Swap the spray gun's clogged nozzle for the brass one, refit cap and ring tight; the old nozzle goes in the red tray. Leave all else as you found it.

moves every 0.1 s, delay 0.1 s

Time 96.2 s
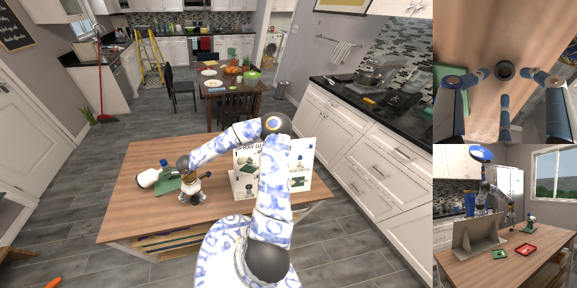C545 R470673334500600500501500400061t500461647i533519647m466520647e540570336 E490545

hold
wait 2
R500504500
R500509500
R500515499
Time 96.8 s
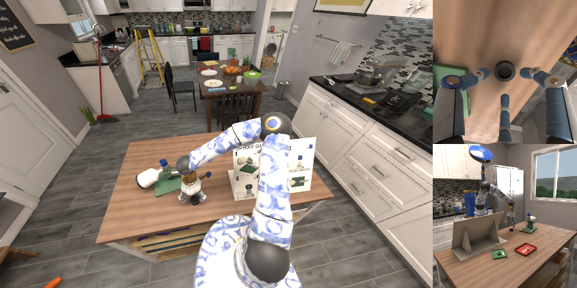C545 R470674334500600500501500400061t500461647i533519647m466520647e540571337 E490545

R500518499
R500518499
R500516500
R500511500
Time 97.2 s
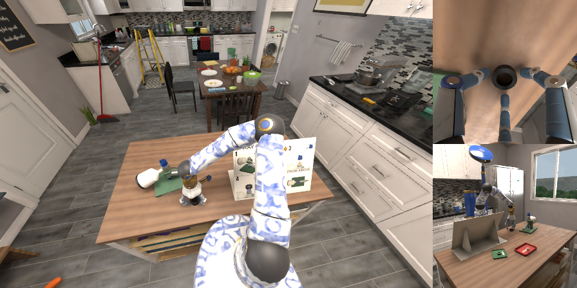C545 R470681333501600500501500400061t500461647i533519647m466520647e537573339 E490545

R500506500
hold
hold
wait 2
R500500500
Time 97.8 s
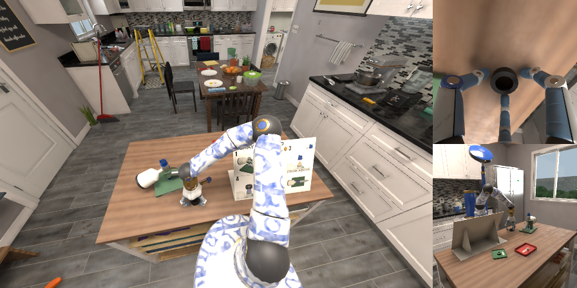C545 R470684333500600500501500400061t500461647i533519647m466520647e536575340 E490545

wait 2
Rt500503500i498499500m502498500
Rt500505500i496498500m504497500
Rt500505500m504497500
Rt500505500i496498500m505498500
Rt500505500i496497500m505498500
Rt500505500i496497500m505498500
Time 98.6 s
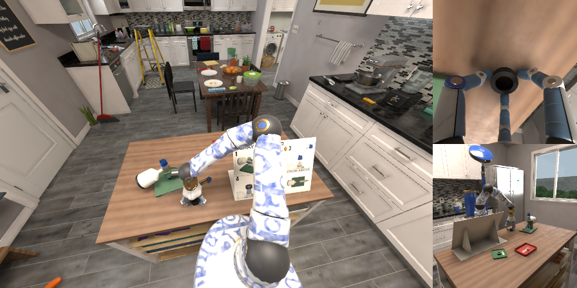C545 R470684334500600500501500400051t500467647i530517647m471517647e536575340 E490545

Rt500505500i496498500m504497500
Rt500503499i496498499m504497499
Rt500510496i488493495m512493495
Rt500516494i480488491m520488491
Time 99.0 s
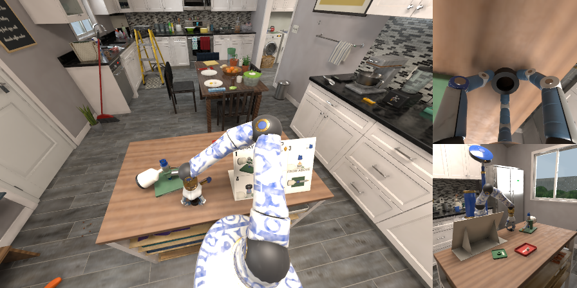C545 R470684334500600500501500400044t500471647i527515646m474515647e536575340 E490545

Rt500517493i478487490m522487489
R500498500
R500496500t500517493
R500493500i479489491
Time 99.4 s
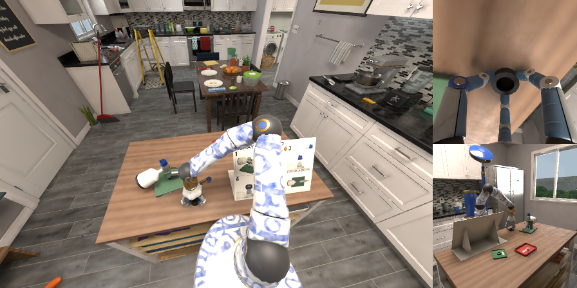C545 R470683334500600500501500400042t500472646i526515646m475515646e536574340 E490545

R500490500e506498498
R500485501501500502500
R499478502504500504500
R496468502508500507500
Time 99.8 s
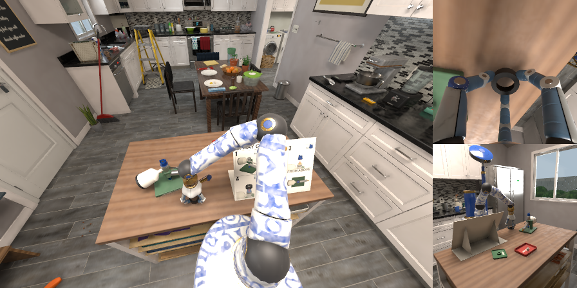C545 R469676334497600503501503400042t500472646i526515646m475515646e540570336 E490545

R494459503511500511500
R491451506513500513500e525469466
R488447509513500514500e525474466
R484447513512500513500e521481471
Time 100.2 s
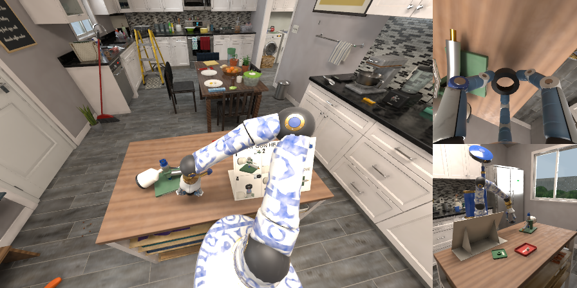C545 R466659337482597519499519402042t500472646i526515646m475515646e546560326 E490545

R481448515510500510500e515489480
R477449517507500508500
R474452520504500505500
R470461524499500500500
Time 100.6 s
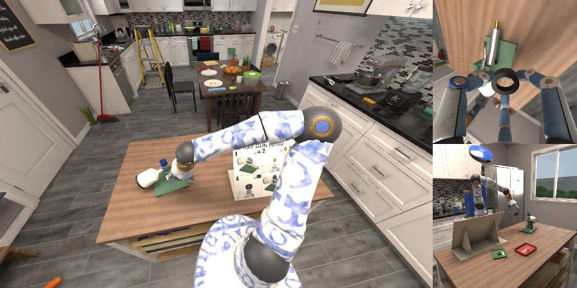C545 R455634345469590532496532405042t500472646i526515646m475515646e552554317 E490545

R465472527493500493500
R461486531486500486500e440521538
R459498531482500482500e424533541
R465509526483500483500
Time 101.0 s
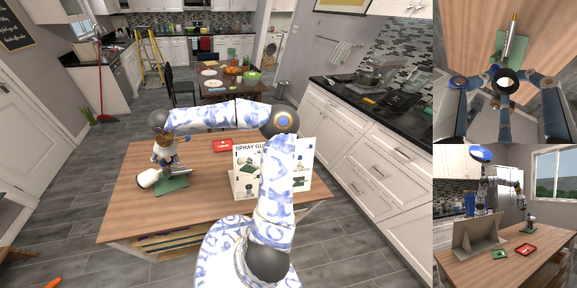C545 R440627357486598513500513401042t500472646i526515646m475515646e528563331 E490545

R474513518487500486500
R487511510493500491500
R495508504498501496500
R499504501
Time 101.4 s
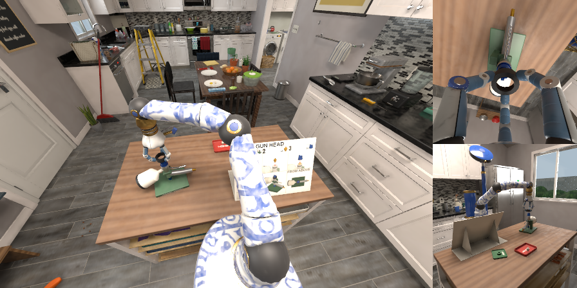C545 R433631361500600499501499400042t500472646i526515646m475515646e510573336 E490545

hold
hold
hold
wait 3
R501502501
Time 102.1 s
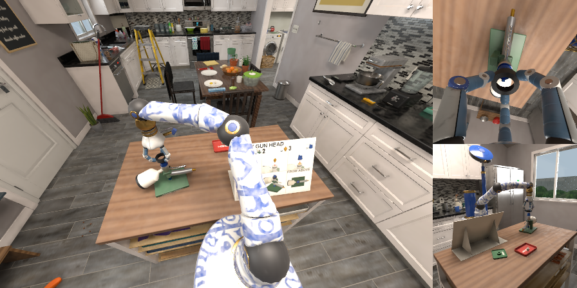C545 R433631362500600500501500400042t500472646i526515646m475515646e510573336 E490545

R501505501
R501508501
R500510501
R500509501
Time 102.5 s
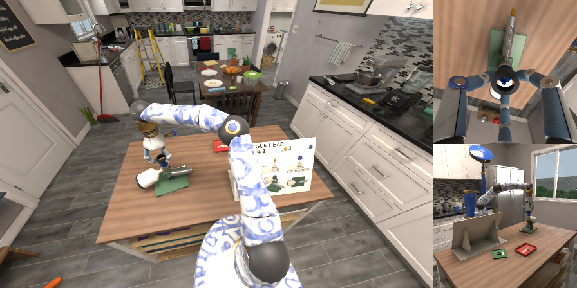C545 R433635362500600500501500400042t500472646i526515646m475515646e511574337 E490545

R500506500
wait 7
R500500500
hold
R500502500
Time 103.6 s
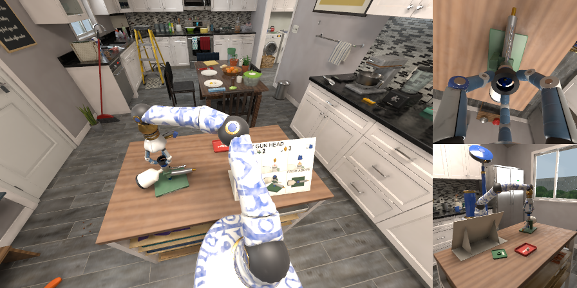C545 R433637362500600500501500400042t500472646i526515646m475515646e511574337 E490545

R500503500
R500504500
R500504500
R500503500
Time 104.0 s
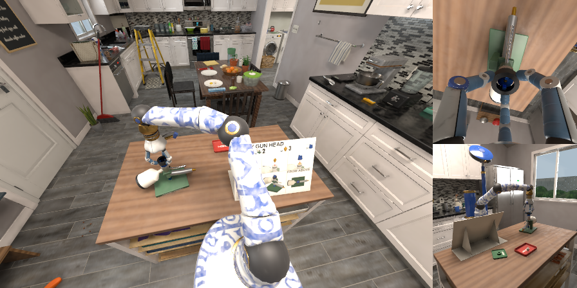C545 R433638362500600500501500400042t500472646i526515646m475515646e511574338 E490545

hold
hold
hold
R500500500
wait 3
R500501500
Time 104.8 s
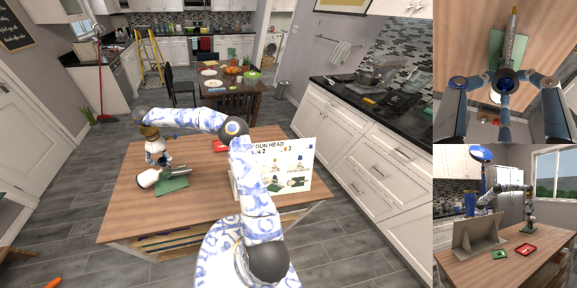C545 R433639362500600500501500400042t500472646i526515646m475515646e511575338 E490545

R500502500
R500503500
R501504499
R501504499
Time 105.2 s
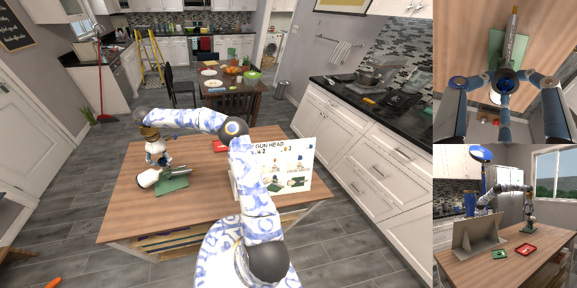C545 R433640362500600500501500400042t500472646i526515646m475515646e511575338 E490545

R500503500
R500501500
hold
hold
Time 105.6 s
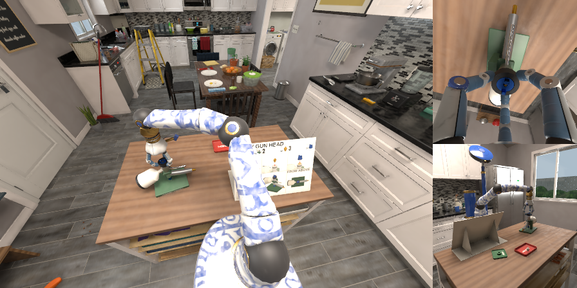C545 R433641362500600500501500400042t500472646i526515646m475515646e511575338 E490545

R500501500
R500502500500499500500
R499502500500494500500
R499503500500489500500
R500504499500484500500e501508505
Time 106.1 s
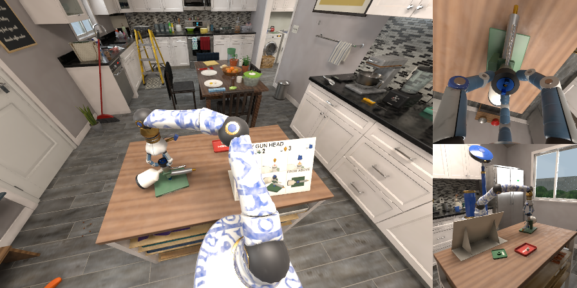C545 R433641362500600500507500400042t500472646i526515646m475515646e511576339 E490545

R500502500500481500500
R500503500500479500500
R500502500500479500500
R501501500500479500500
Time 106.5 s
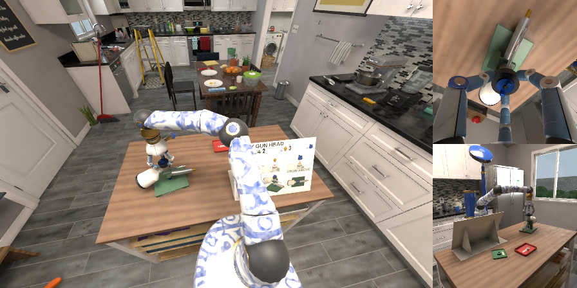C545 R433642362500600500535500406042t500472646i526515646m475515646e512579340 E490545

R500500500500479500500
R500500500500479500500
R500500500500481500500
R500500500500488500500
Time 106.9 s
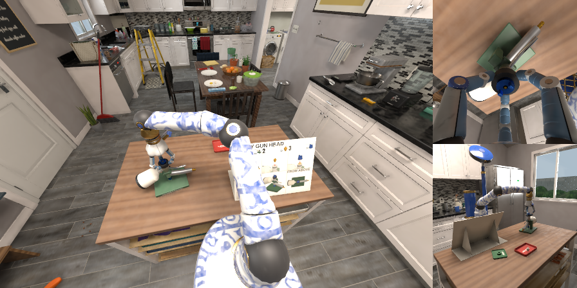C545 R433643362500600500562500422042t500472646i526515646m475515646e512580341 E490545

hold
hold
R500501500
R500502500500503500500
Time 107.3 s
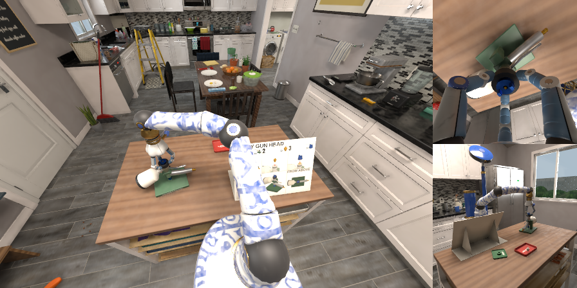C545 R433643362500600500568500427042t500472646i526515646m475515646e512580341 E490545

R500501501500514500500e500500500
R501501501500527500500
R501501501500541500500
R501501501500550500500e498491495
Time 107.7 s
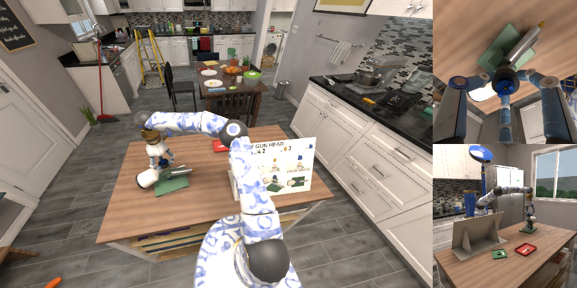C545 R433643362499600500544500410042t500472646i526515646m475515646e512578340 E490545

R501501500500554500500
R501501500500555500500
R501501500500555499500e496490492
R501501500500554499500
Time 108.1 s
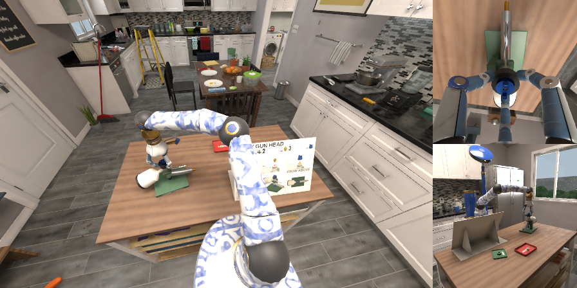C545 R433643362499600500465500406042t500472646i526515646m475516646e510574337 E490545

R501501500500554500500
R501500500500555500500e496490492
R501500500500555500500t500515494i478489490
R500501499500555500500
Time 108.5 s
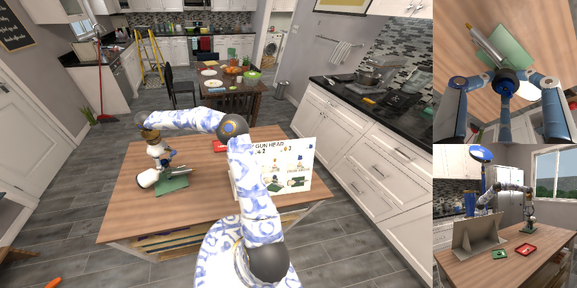C545 R433643362500600500408500462042t500472646i526515646m475516646e509569333 E490545

R500500499500554500500
R500500499500554500500e495492491
R500500500500555500500
R500500500500555500500
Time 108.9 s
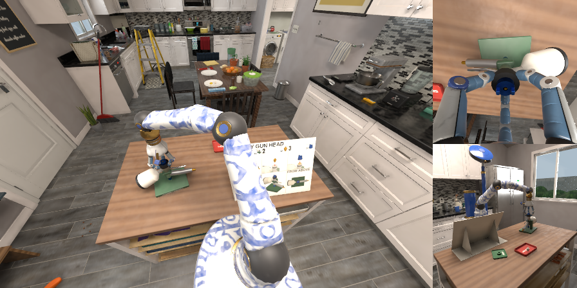C545 R433643361500600500409500542042t500472646i526515646m475515646e506565329 E490545

R500500500501554500500
R500500500501554500500
R500500500500554500500e495494492
R499500500500555500500
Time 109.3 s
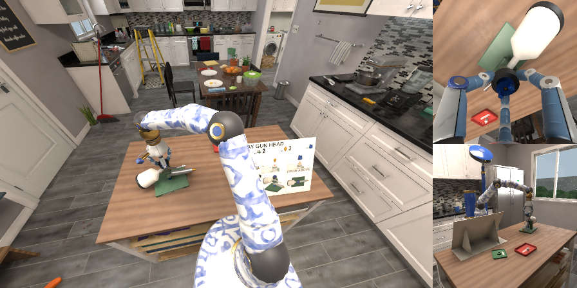C545 R433643361500600500469500595042t500472646i526515646m475515646e502562324 E490545

R500500500501555500500
R500500500501554500500
R500500500501554500500e494496492
R500500501501554500500
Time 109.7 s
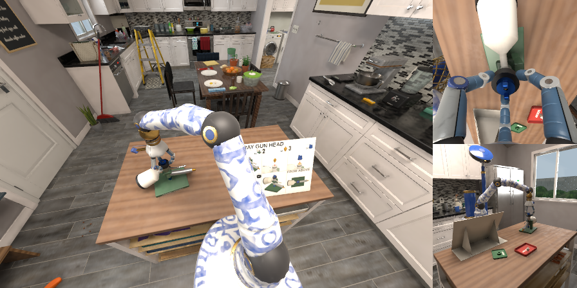C545 R433644361500600500539500592042t500472646i526515646m475515646e500560321 E490545

R500500501501554500500
R500499501501555500500
R500499501501555500500
R500499501501550500500
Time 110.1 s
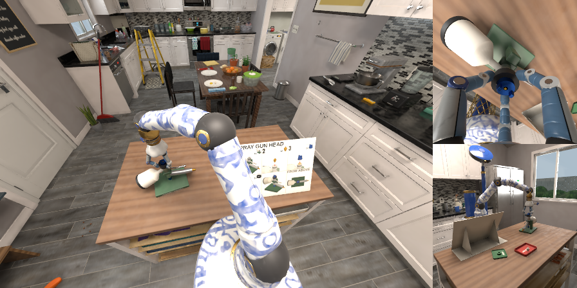C545 R432643362500600500594500533042t500472646i526515646m475515646e496558317 E490545

R500499501501531500500
R500499501500511500500
hold
hold
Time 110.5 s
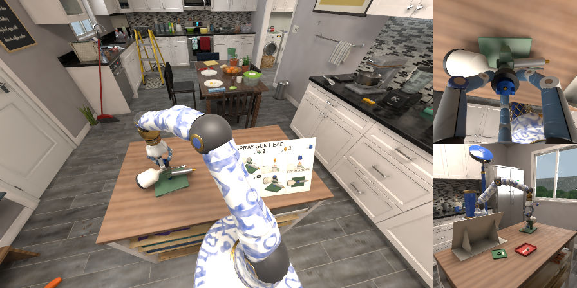C545 R432643362500600499599500485042t500472646i526515646m474515646e494557315 E490545

Rt500508498i489494496m511494496
Rt500499500i500499500m501500500
Ri501500500m499500500
R500500500500497500500t500499500i501501500m499500500
R500500500500485500500t500498500i502501500m499501500
R501500500500471500500t500497500i502501500m499501500e506502507
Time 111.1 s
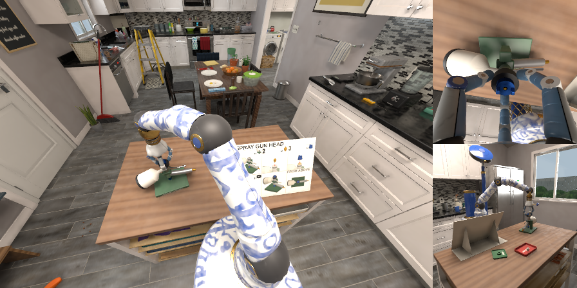C545 R432643362500600500600500494048t500469646i528517646m471516647e495558315 E490545

R501500500500458500500t500494500i505502500m497503500
R501500500500448500500i504502500m496503500
R500500500500444500500m497502500
R500500500500443500500m499500500
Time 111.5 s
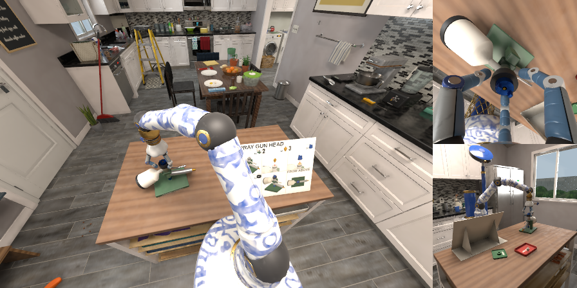C545 R432643362500600500578500562058t500463646i532518646m468519647e498559319 E490545

R501500500499443500500e509506512
R501499500499443500500
R500499500500443500500
R500500500500443500500e508507512
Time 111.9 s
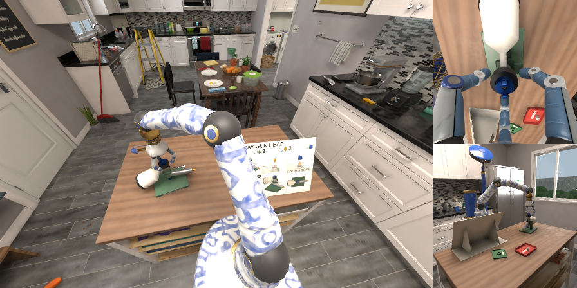C545 R433643362500600500503500600058t500463646i532519646m468518647e501561323 E490545

R500500500499444500500
R500500501499444500500
R499500500500443500500
R500500499500443500500e507509511
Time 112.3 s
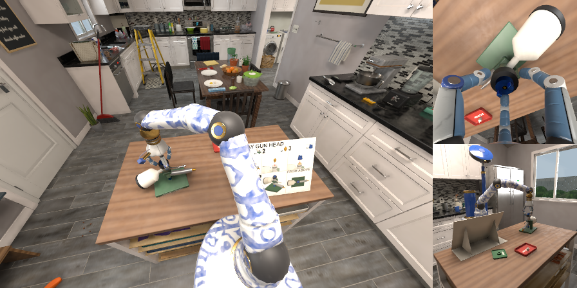C545 R433643362500600500426500568058t500463646i532519646m468518647e505564328 E490545

R500500500500444500500
R500500500500444500500
R500500500500443500500e506511511
R500500500500443499500
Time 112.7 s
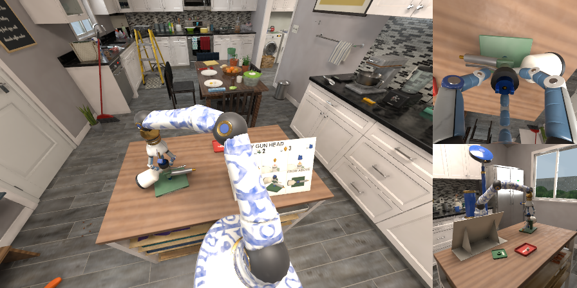C545 R433643362499600500401499488058t500463646i532519646m468518647e508568332 E490545

R500500500500443499500
R500500499500443500500e505512511
R500500500500444500500
R500500501500444500500
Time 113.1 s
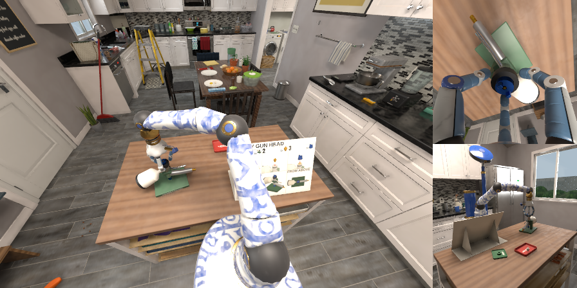C545 R433643362500600500435500424058t500463646i532519646m468518647e509572336 E490545

R499499499500443500500
R500500499500443500500e504513509
R501500500500443500500
R500500501500443500500
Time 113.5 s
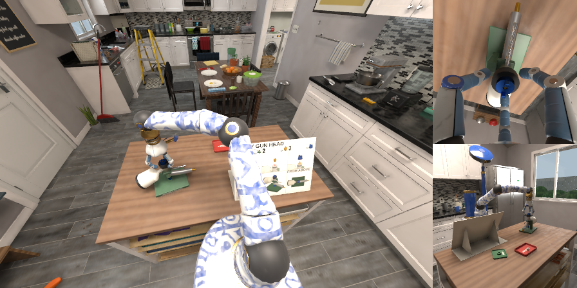C545 R433643362499600500526500404058t500463646i532519646m468518647e511578340 E490545

R500500500500444499500e501512507
R500500500500448500500
R500500500500467500500
R501500499500488500500
